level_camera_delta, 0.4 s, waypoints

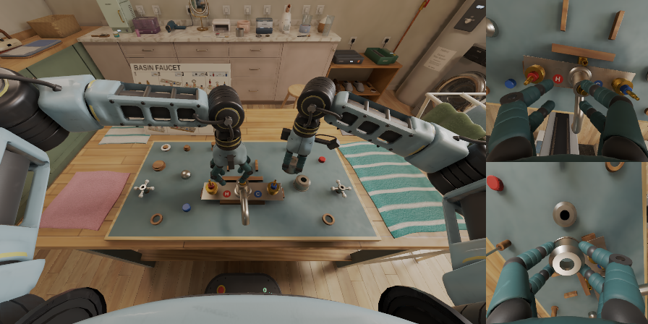R 155 404 320, 1 100 1, -35 1 -94, 32, tips 18 -24 130, 19 24 130, -19 23 130, -19 -24 131. L -34 400 269, 0 100 -3, 99 0 14, 38, tips 18 27 130, 19 -27 131, -19 -27 131, -19 27 131. Base. Head 0 51. Camera 535, 0 78 63, 100 0 0

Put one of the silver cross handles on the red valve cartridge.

R444512449499484500485t500509498i501483495m501485495r501519494 L392485503500449502489t500493500i500509499m500509499r500491499 B500500500 E498499
